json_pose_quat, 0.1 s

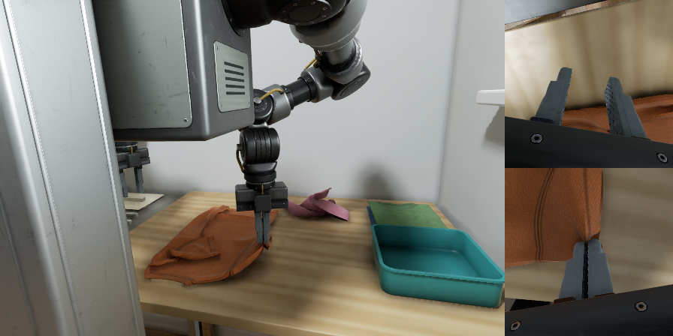R 279 -141 82, 0 0 -100, 35 -94 0, 2. L 369 270 143, 0 0 -100, 91 -42 0, 36. Base. Camera -300 -298 388, 93 28 -24, 28 -96 -5
{"right": {"position": [0.279, -0.141, 0.082], "rotation": [0.000, -0.984, -0.178, 0.000], "gripper": 0.002}, "left": {"position": [0.369, 0.270, 0.143], "rotation": [0.001, -0.844, -0.537, 0.000], "gripper": 0.036}, "base": [0.000, 0.000, 0.000]}

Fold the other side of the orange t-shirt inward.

{"right": {"position": [0.279, -0.127, 0.093], "rotation": [0.000, -0.987, -0.161, 0.000], "gripper": 0.000}}
